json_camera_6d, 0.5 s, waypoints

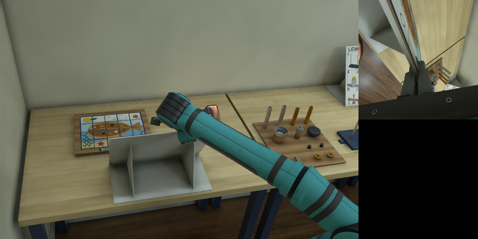R 38 45 1205, 23 31 92, -17 -92 35, 3. Base. Camera 1010, 7 -79 -61
{"arm": {"position": [0.038, 0.045, 1.205], "rotation": [-0.958, 0.239, 0.157, -0.172, -0.920, 0.354], "gripper": 0.003}, "base": [0.000, 0.000, 0.000]}

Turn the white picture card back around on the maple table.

{"arm": {"position": [0.041, 0.022, 1.192], "rotation": [-0.958, 0.239, 0.157, -0.171, -0.920, 0.354], "gripper": 0.000}, "base": [0.000, 0.000, 0.000]}
